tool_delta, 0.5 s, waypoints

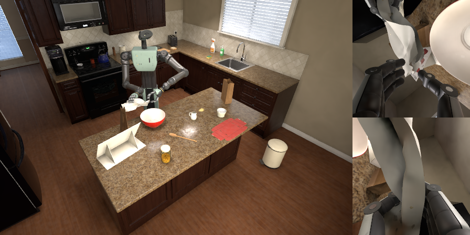R -482 1151 1861, -18 1 -98, -25 -97 4, 1, tips 0 -20 143, 23 -3 145, 0 -1 146, -23 -3 145. L -273 1101 1830, -69 36 -62, 59 79 -19, 27, tips 0 23 145, 23 -21 147, 0 -21 146, -23 -21 146. Base. Camera 2303, 0 59 81, 100 0 0

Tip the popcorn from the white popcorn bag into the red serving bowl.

R500500501500500500499t500509497i500495497m500493497r500496498 L475524477514522465501t500500500i500500500m500500500r500500500 B500500500
